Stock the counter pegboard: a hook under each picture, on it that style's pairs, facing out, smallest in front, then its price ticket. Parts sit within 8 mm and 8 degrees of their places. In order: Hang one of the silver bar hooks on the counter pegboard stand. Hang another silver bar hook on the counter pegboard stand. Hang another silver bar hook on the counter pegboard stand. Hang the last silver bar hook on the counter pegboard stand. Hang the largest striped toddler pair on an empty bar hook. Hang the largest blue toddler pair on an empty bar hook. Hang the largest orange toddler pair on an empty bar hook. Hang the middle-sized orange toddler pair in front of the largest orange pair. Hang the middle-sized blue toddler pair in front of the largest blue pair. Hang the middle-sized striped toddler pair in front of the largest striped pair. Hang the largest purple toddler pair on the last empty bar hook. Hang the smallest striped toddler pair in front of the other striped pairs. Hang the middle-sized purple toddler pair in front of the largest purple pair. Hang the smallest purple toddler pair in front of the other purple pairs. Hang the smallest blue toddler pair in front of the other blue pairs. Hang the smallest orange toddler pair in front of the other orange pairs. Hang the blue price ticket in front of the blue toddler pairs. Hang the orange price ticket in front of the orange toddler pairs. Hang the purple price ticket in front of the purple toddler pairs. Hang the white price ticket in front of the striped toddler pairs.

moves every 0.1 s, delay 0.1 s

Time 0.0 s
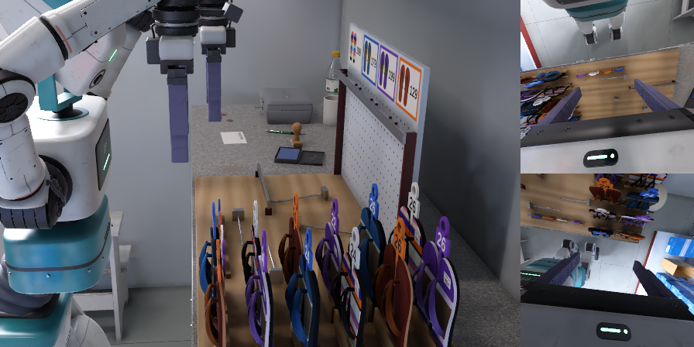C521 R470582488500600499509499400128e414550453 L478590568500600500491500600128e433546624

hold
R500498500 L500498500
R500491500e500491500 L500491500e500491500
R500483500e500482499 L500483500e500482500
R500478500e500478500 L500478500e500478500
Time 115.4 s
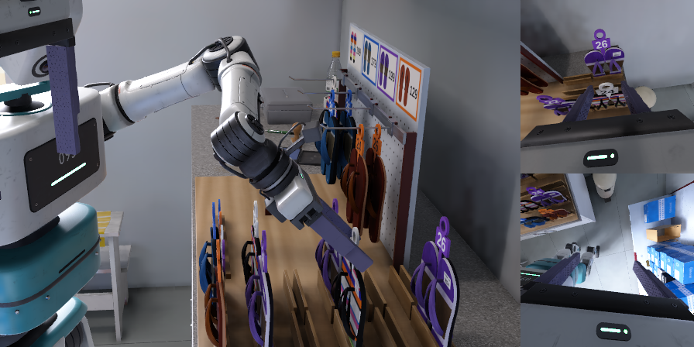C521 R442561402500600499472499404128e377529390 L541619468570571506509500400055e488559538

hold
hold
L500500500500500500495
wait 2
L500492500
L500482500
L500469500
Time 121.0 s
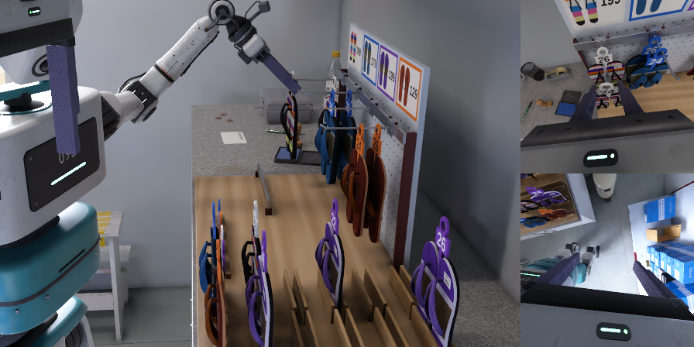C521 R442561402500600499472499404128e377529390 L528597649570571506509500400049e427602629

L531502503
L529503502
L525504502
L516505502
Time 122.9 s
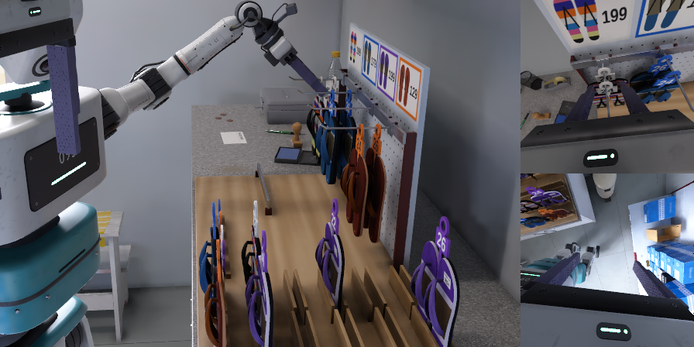C521 R442561402500600499472499404128e377529390 L541597650570571506509500400062e436593629

L480470475501500499500e500502500
L491475463501500499500e503498499
L503483453501500498500e506496499
L512489449501500498500
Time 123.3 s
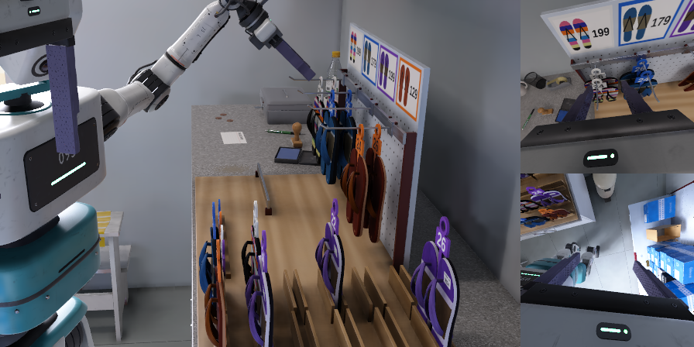C521 R442561402500600499472499404128e377528390 L533585639572569507509501400068e435594629

L517494448501500498500
L520497448501501498500
L520500449501501498500
L519501449500501498500
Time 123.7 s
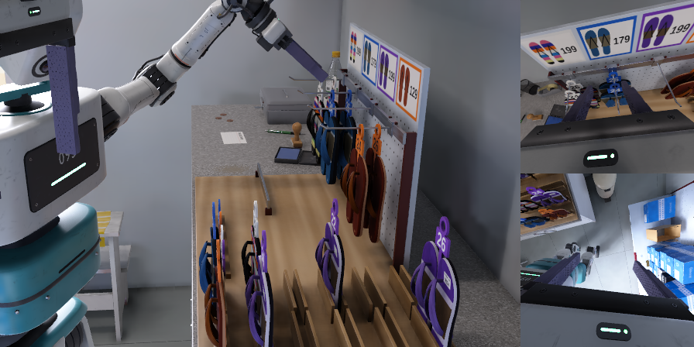C521 R442561402500600499472499404128e377529390 L540581616574567509509503400068e440590628

L518500447500501498500
L516500447
L515501447500500499500
L514502447499500499500e524480486
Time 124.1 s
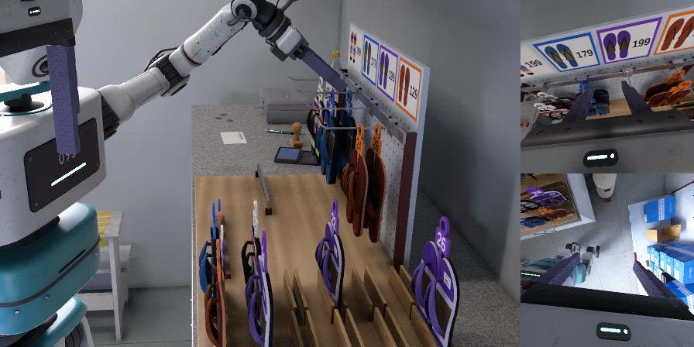C521 R442561402500600499472499404128e377529390 L547581593576565509509503400068e449583624

L513502446e524478484
L511502447e526478480
L510503446499501500500e527480477
L510504446499501501500e528480473
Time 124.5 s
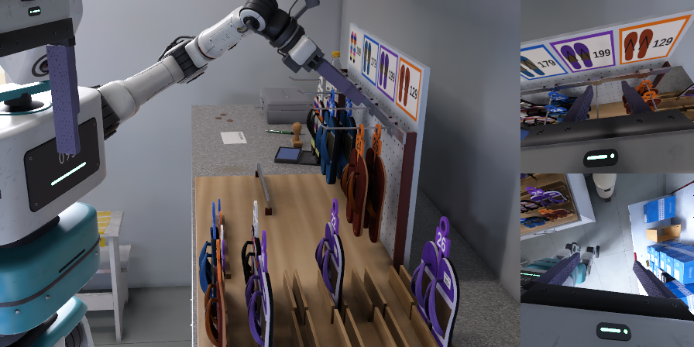C521 R442561402500600499472499404128e377529390 L553582569576564509509503400068e460573616

L509505446499500501500e528481470
L508505446499500501500e527483467
L508506446499500501500e526485464
L508507446499501502500e524486462
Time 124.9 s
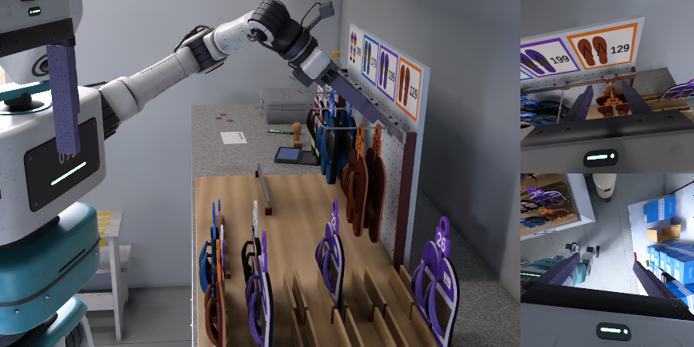C521 R442561402500600499472499404128e377529390 L556584545575566508509502400068e473565602

L507508446499501502500
L506509446499500502500
L506510446499500503500
L506511446499500503500
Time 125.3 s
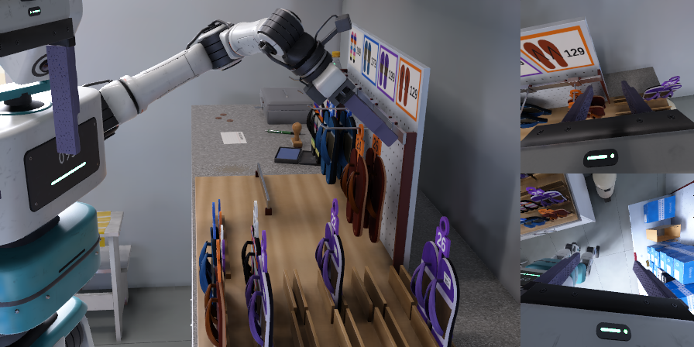C521 R442561402500600499472499404128e377529390 L559588521573568508509501400068e483559584

L505512446499500503500
L505513447499501503500
L506514447499501503500
L508515448499500503500
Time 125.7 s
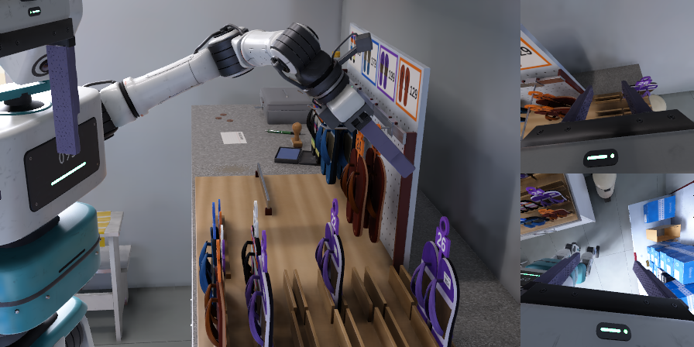C521 R442561402500600499472499404128e377529390 L561594497569572507510501400068e489559561

L509517451499500503500
L511519457499500503500
L512518470
L511515484500501500500
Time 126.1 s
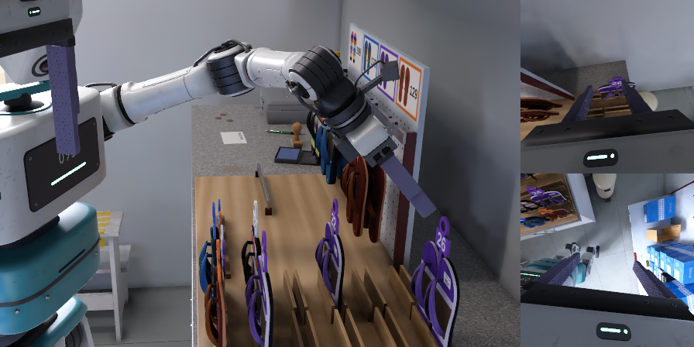C521 R442561402500600499472499404128e377529390 L565601475564576507510500401068e490563537

L508509494
L504503499
hold
hold
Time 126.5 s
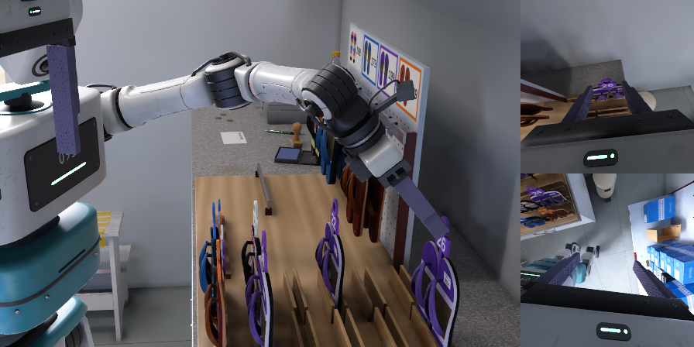C521 R442561402500600499472499404128e377529390 L568606471564577506510500400068e489566531

hold
L504505500
L509511500
L513517501
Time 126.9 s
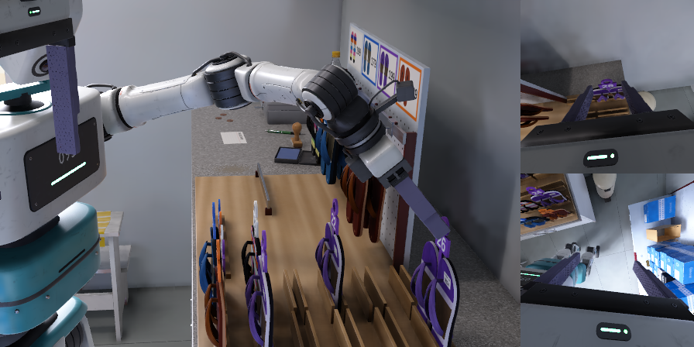C521 R442561402500600499472499404128e377529390 L569607471564576506510500400068e489566531

L516519502
L513516501
L508510500
L504505500
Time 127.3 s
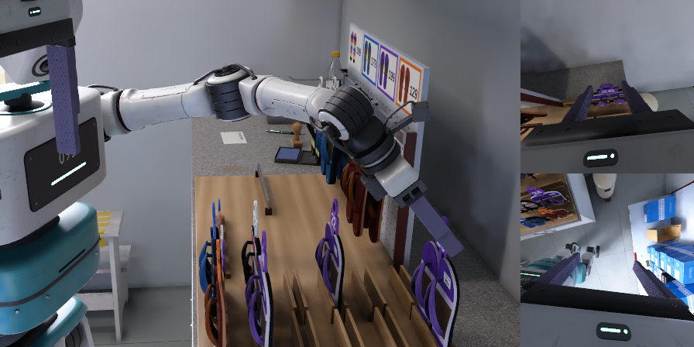C521 R442561402500600499472499404128e377529390 L575614471564577506510500400068e490571529

hold
hold
L500500500500500500477
hold
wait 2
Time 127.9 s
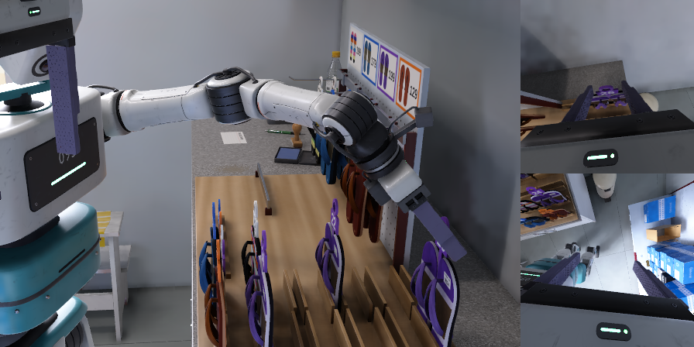C521 R442561402500600499472499404128e377529390 L576615471564577506510500400068e490572528

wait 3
L500500500500500500495
hold
hold
L500491500
L500482500
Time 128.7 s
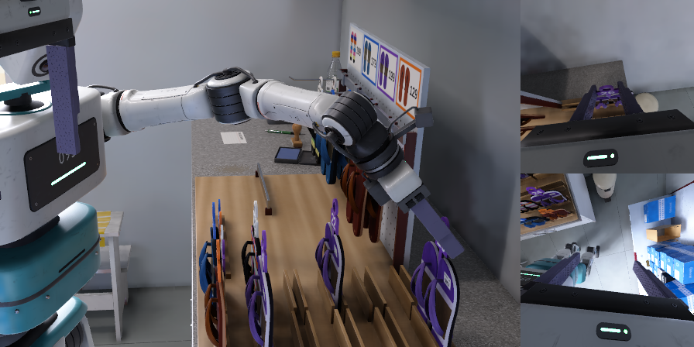C521 R442561402500600499472499404128e377529390 L576615471564577506509500400049e490572528

L499472500
L497466502500499500500
L490465511500496498500
L482467522500492497500
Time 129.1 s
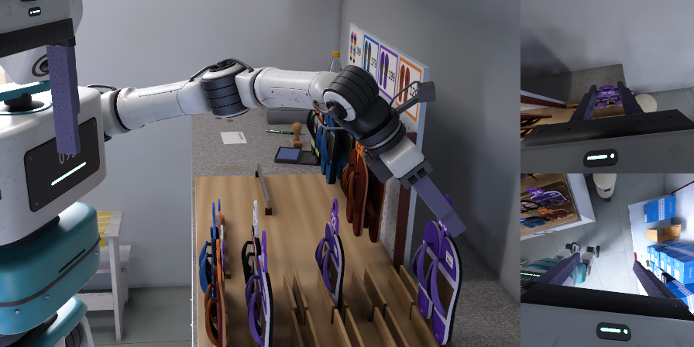C521 R442561402500600499472499404128e377529390 L575602472564576507511500401049e488565528

L475470532499489497500
L469474537500488497500e498477536
L466478539500487497500e496478534
L465480540500486497500
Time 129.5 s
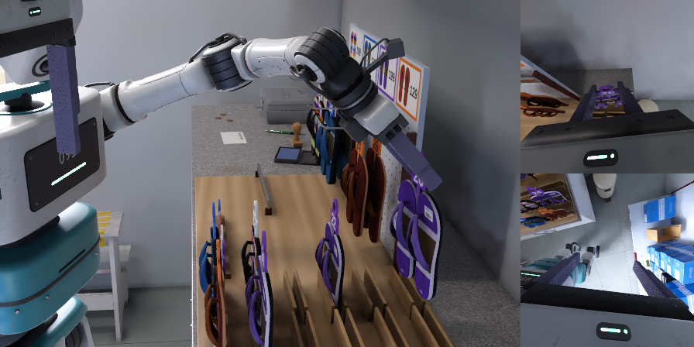C521 R442561402500600499472499404128e377529390 L565591484566573515524499403049e488558540

L465482541501486497500
L465484542502488497500e487477530
L466487543502491497500e480470533
L466490544503493497500e474469535
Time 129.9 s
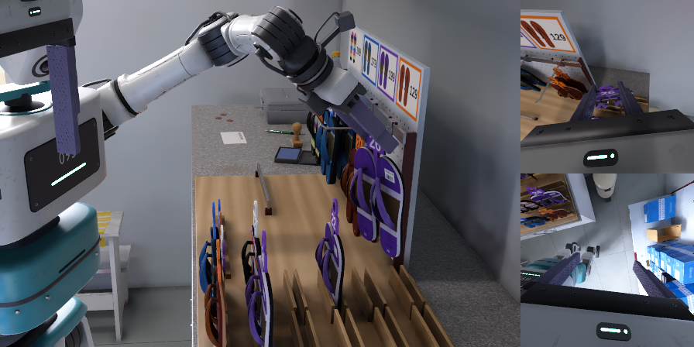C521 R442561402500600499472499404128e377529390 L550583502567569528542497409049e484549554

L467495545503496498500e471472537
L468499546503499499500e475484542
L470504546504503499500e480498549
L473508546504506500500e482508553
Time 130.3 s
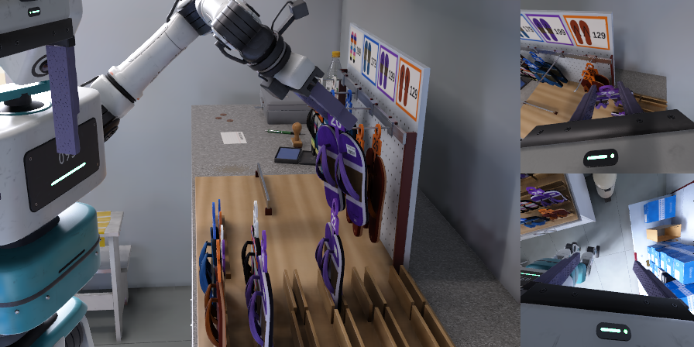C521 R442561402500600499472499404128e377529390 L536580521568564535546499411049e473538571

L476511547503508501500e481517556
L479513548502508502500e478526559
L483514548501509503500e475536559
L487516548499510505500e474549558
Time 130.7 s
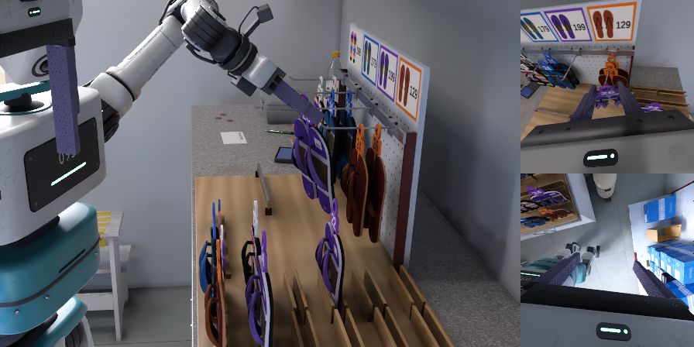C521 R442561402500600499472499404128e377529390 L526584542572563529535503407049e465545597

L491518548498510506500
L495518548497509507500
L500518546497509508500
L504516542497508508500
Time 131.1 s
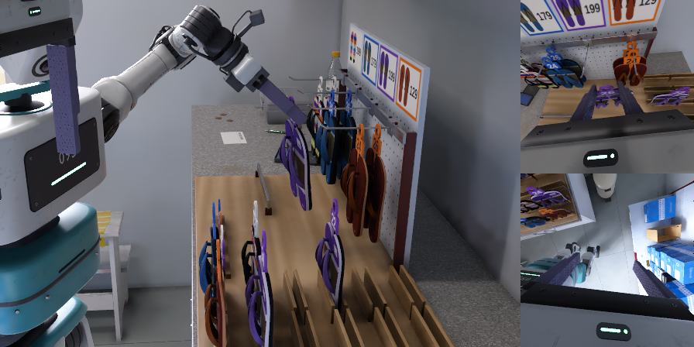C521 R442561402500600499472499404128e377529390 L522591563570570516520502402049e452570620

L508512531498506506500
L510507520500504503500
L508503509
L503500502500500500500
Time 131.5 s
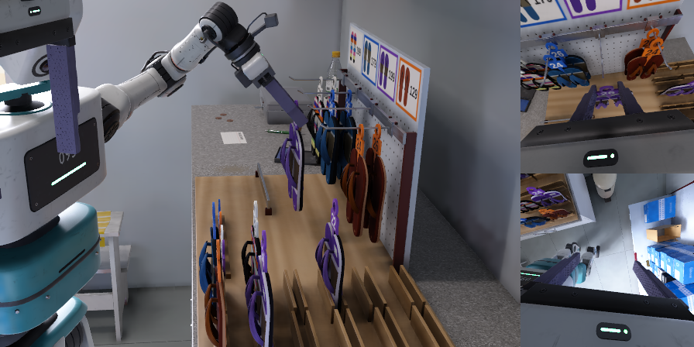C521 R442561402500600499472499404128e377529390 L525597578564576506510500401050e445585626

L501499500
hold
hold
L504496500
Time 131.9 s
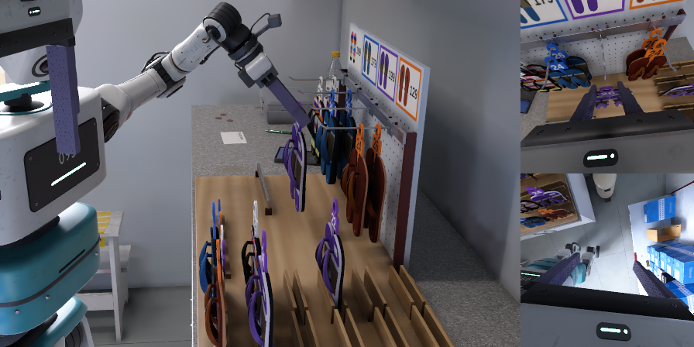C521 R442561402500600499472499404128e377529390 L526597578564576506510500401049e445585626

L510493500
L520495501
L528499503
L533501504
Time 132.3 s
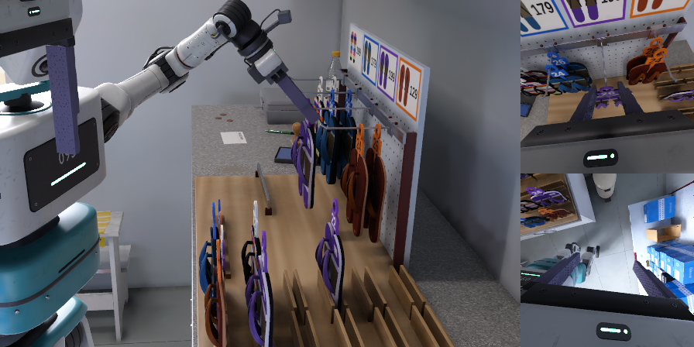C521 R442561402500600499472499404128e377529390 L532595579564577506510500400049e447582625

L534502504
L534502504
L534501504
L533502504
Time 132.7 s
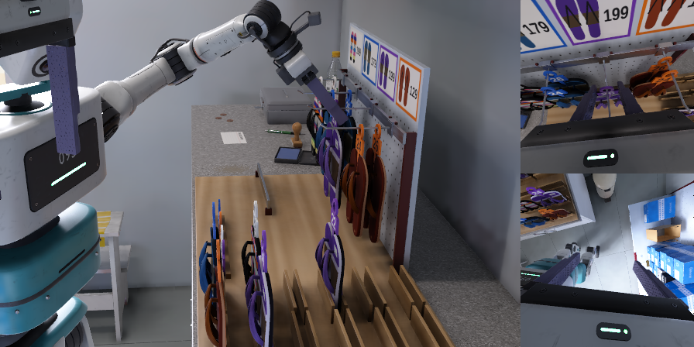C521 R442561402500600499472499404128e377529390 L548596580564577506510500401049e452577622

L530503503
L522505502
L512505501
L505503501
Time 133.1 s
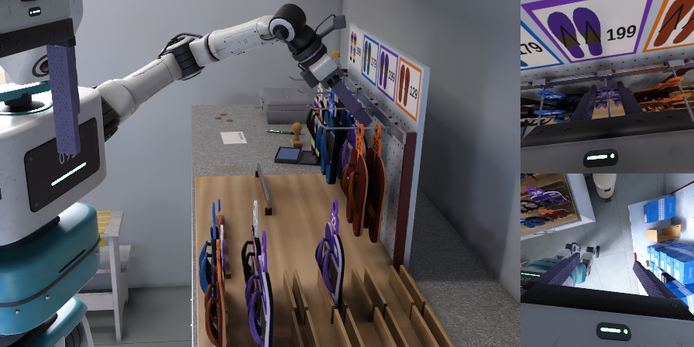C521 R442561402500600499472499404128e377529390 L559598582564577506510500401049e458573618

hold
hold
hold
L499500500500500500512
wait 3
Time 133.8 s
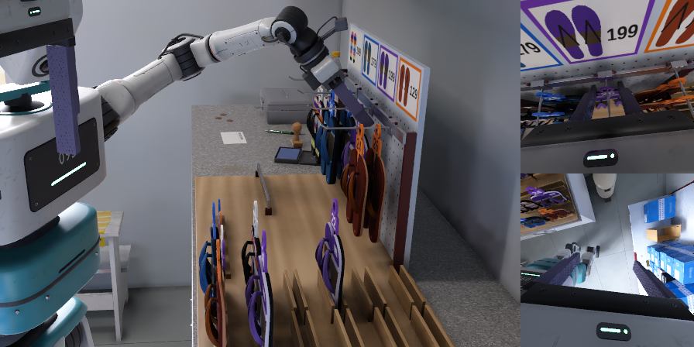C521 R442561402500600499472499404128e377529390 L560599582564576506510500401049e458573617

hold
hold
L500500500
hold
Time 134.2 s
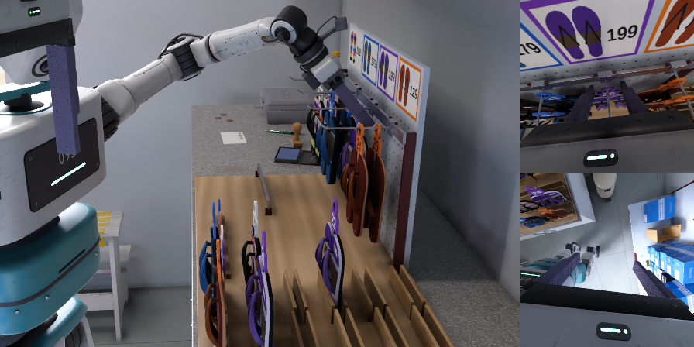C521 R442561402500600499472499404128e377529390 L560599582564576506510500401061e458573617

hold
L495494499
L489487498500500500506
L480479495
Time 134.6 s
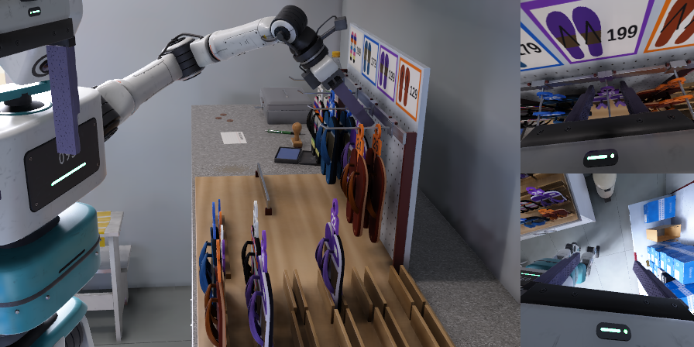C521 R442561402500600499472499404128e377529390 L559598582564576506510500401061e458573618

L473474490500500499500
L468477481501500497500
L465483473502499496500e494493501
L466489466502499495500
